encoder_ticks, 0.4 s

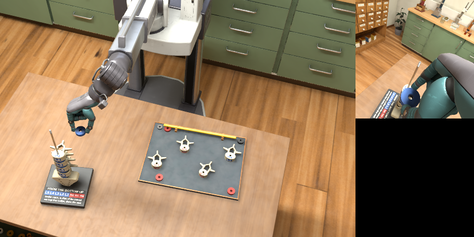R joints -11 110 251 -37 -90 89, 824 34 382, 33 6 -94, 19 -98 0, 12, tips 15 24 122, 15 69 123, 6 33 76, -8 29 69, -17 31 61. Torso joints 630. Base. Camera 1570 564 1615, -58 -15 -80, -29 96 3
1926,3305,251,1626,1019,3064,12,15,24,122,15,69,123,6,33,76,-8,29,69,-17,31,61,630,0,0,2048

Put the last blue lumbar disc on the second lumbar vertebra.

2002,3316,269,1651,1055,3002,0,17,32,121,16,61,122,6,33,75,-8,29,67,-16,31,61,629,0,0,2048
